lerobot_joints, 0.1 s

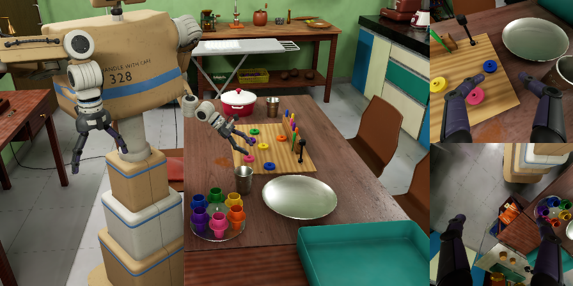R joints 116 43 -101 128 -84 19 84, 309 -269 361, 0 0 -100, 0 100 0, 126, tips 0 -74 146, 0 74 147. L joints -41 12 -16 120 44 -27 100, 251 387 114, 69 39 -62, 49 -87 0, 61, tips 0 39 146, 0 -39 146. Torso joints 615. Base. Camera 1178 -628 882, -65 59 -48, 68 74 -2
{"right_j1.pos": 116.3, "right_j2.pos": 43.1, "right_j3.pos": -101.0, "right_j4.pos": 128.2, "right_j5.pos": -83.8, "right_j6.pos": 19.2, "right_j7.pos": 84.4, "right_grip.pos": 100, "right_thumb_x.pos": 0.0, "right_thumb_y.pos": -74.4, "right_thumb_z.pos": 146.1, "right_index_x.pos": 0.0, "right_index_y.pos": 73.6, "right_index_z.pos": 146.7, "left_j1.pos": -41.4, "left_j2.pos": 11.8, "left_j3.pos": -15.8, "left_j4.pos": 119.6, "left_j5.pos": 43.6, "left_j6.pos": -27.2, "left_j7.pos": 100.3, "left_grip.pos": 49, "left_thumb_x.pos": 0.0, "left_thumb_y.pos": 39.0, "left_thumb_z.pos": 145.7, "left_index_x.pos": 0.0, "left_index_y.pos": -38.9, "left_index_z.pos": 146.1, "t1.pos": 614.6, "forward.pos": 0.0, "left.pos": 0.0, "turn_left.pos": 0.0}

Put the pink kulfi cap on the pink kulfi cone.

{"right_j1.pos": 116.3, "right_j2.pos": 43.1, "right_j3.pos": -101.0, "right_j4.pos": 128.2, "right_j5.pos": -83.8, "right_j6.pos": 19.2, "right_j7.pos": 84.4, "right_grip.pos": 100, "right_thumb_x.pos": 0.0, "right_thumb_y.pos": -74.4, "right_thumb_z.pos": 146.1, "right_index_x.pos": 0.0, "right_index_y.pos": 73.6, "right_index_z.pos": 146.8, "left_j1.pos": -42.1, "left_j2.pos": 10.7, "left_j3.pos": -12.6, "left_j4.pos": 111.2, "left_j5.pos": 43.8, "left_j6.pos": -22.5, "left_j7.pos": 109.0, "left_grip.pos": 49, "left_thumb_x.pos": 0.0, "left_thumb_y.pos": 38.8, "left_thumb_z.pos": 145.7, "left_index_x.pos": 0.0, "left_index_y.pos": -39.1, "left_index_z.pos": 146.1, "t1.pos": 614.5, "forward.pos": 0.0, "left.pos": 0.0, "turn_left.pos": 0.0}
